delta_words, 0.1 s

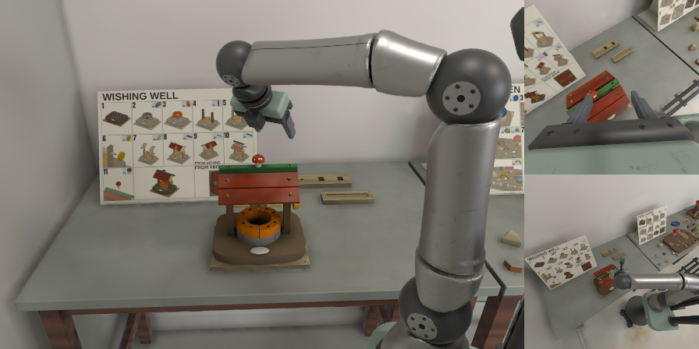R 24 346 837, 30 77 56, 88 0 -48, 70. Camera 1611, 0 48 88, 100 1 0

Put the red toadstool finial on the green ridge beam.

R right 2 up 3 near 2 tipaway 0
